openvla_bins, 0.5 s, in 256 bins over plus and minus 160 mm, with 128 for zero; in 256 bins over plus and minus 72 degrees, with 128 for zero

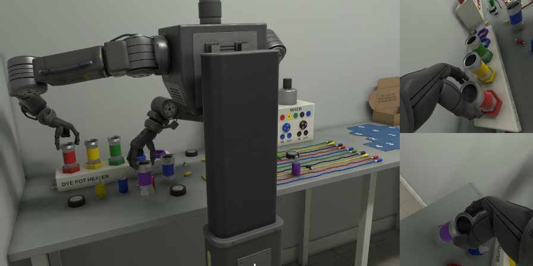R -186 103 1093, 4 96 27, -82 18 -54, 45, tips 13 10 104, 20 68 105, 6 68 106, -8 33 49, -18 33 44. L -510 44 1273, 4 96 27, -62 24 -75, 63, tips 12 -1 105, 20 -77 106, 5 -76 105, -8 -34 55, -18 -33 49. Base. Camera 528, -4 -96 -27

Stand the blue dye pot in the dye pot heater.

126 60 186 129 157 136 94 128 128 128 128 128 128 128 128 128 128 129 127 128 129 127 177 104 120 128 140 131 198 128 128 128 128 128 128 128 128 128 128 128 128 128 128 129 128 128 128
